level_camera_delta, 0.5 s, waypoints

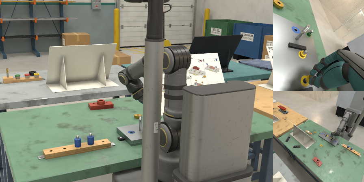R 78 515 1336, 1 100 -2, 95 -2 -32, 2, tips 13 31 105, 21 46 106, 5 46 106. Base. Camera 578, 1 28 96, 100 -2 0

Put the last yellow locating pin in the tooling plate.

R500509500497500499498t500507498i499497499m500496498 B500500500
